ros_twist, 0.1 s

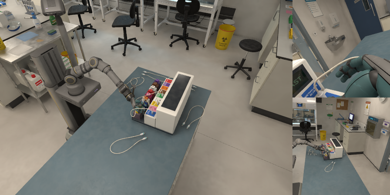R 752 11 1026, 92 25 -31, 27 -96 0, 38, tips 13 14 104, 20 65 106, 5 65 105. Base. Camera 1160 -684 1977, -34 60 -72, 87 49 -1

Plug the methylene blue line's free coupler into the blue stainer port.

twist: {linear: {x: -0.172, y: -0.017, z: 0.053}, angular: {x: -0.05, y: 0.09, z: -0.04}}
gripper: {position: 0.041}
thumb: {thumb_x: 0.000, thumb_y: 0.000, thumb_z: 0.000}
index: {index_x: 0.000, index_y: 0.000, index_z: 0.000}
middle: {middle_x: 0.000, middle_y: 0.000, middle_z: 0.000}
cmd_vel: {linear: {x: 0.000, y: 0.000}, angular: {z: 0.00}}
